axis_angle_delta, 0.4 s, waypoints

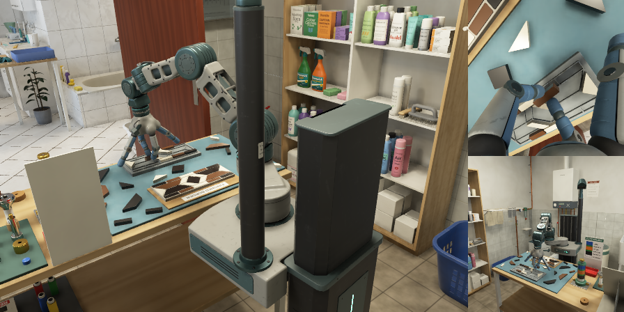R 632 4 920, 0 -9 -100, 100 -3 0, 12, tips 0 -16 158, 120 0 142, 0 15 158, -117 0 144. Base. Camera -563 653 1510, 68 -60 -42, -67 -74 -3

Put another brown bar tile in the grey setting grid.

position: 0.3 -0.5 -1.3; rotation: 0.09 -0.07 -0.99 4.5; gripper: 0.0; thumb: 0.0 0.2 0.0; index: 0.0 0.0 0.0; middle: 0.0 -0.3 -0.2; ring: 0.0 0.0 0.0
base: 0.0 0.0 0.0
